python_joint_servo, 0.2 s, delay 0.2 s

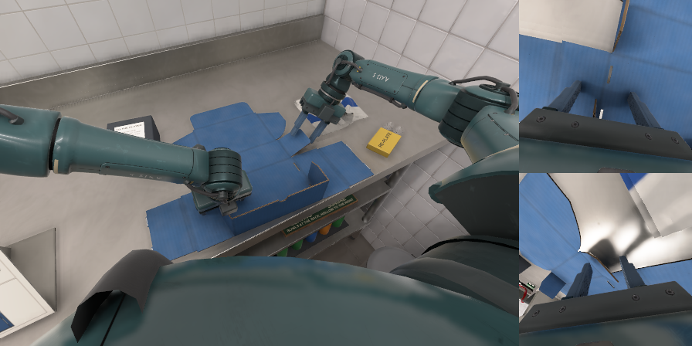R joints 62 52 -69 58 -75 79 -157, 526 -362 32, 0 48 -88, -41 -80 -43, 50. L joints 94 -6 -122 93 -110 62 -71, 412 -75 17, 34 0 -94, 1 -100 0, 85. Torso joints 487. Base. Head -24 51. Camera 96 -30 509, 57 -26 -78, -41 -91 0
right.servo_j([1.076, 0.914, -1.199, 1.020, -1.303, 1.383, -2.742])
right.gripper.move(0.050)
left.servo_j([1.636, -0.109, -2.126, 1.625, -1.917, 1.090, -1.235])
left.gripper.move(0.085)
torso.move(0.487)
base.move(0.000, 0.000, 0.000)
head.move(-0.422, 0.893)

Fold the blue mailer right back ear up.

right.servo_j([1.110, 0.925, -1.204, 1.156, -1.333, 1.380, -2.599])
left.servo_j([1.617, -0.122, -2.145, 1.601, -1.933, 1.082, -1.236])
torso.move(0.486)
